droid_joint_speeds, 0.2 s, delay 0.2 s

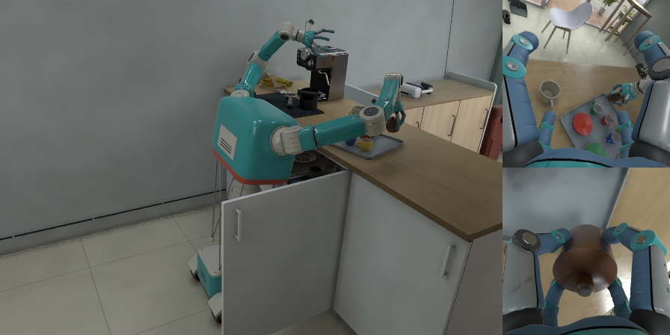R joints 109 56 -66 71 94 -100 54, 606 -255 948, 21 1 -98, 95 -24 20, 48, tips 0 -30 123, 31 0 123, 0 31 123, -32 0 123. L joints 117 73 -40 106 -98 72 30, 491 162 1240, 84 -48 -24, 10 -31 95, 120, tips 0 67 123, 66 0 123, 0 -66 123, -67 0 123. Torso joints 219. Base. Camera -785 -1697 1618, 39 82 -43, 91 -42 3

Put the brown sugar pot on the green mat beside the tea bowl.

[0.03, 0.24, 0.05, 0.45, -0.02, 0.11, 0.24, 0.74, 0.000, 0.000, 0.000, 0.000, 0.000, 0.000, 0.000, 0.000, 0.000, 0.000, 0.000, 0.000, -0.01, 0.00, 0.00, 0.00, 0.00, 0.00, 0.00, 0.05, 0.000, 0.000, 0.000, 0.000, 0.000, 0.000, 0.000, 0.000, 0.000, 0.000, 0.000, 0.000, 0.001, 0.000, 0.000, 0.00]
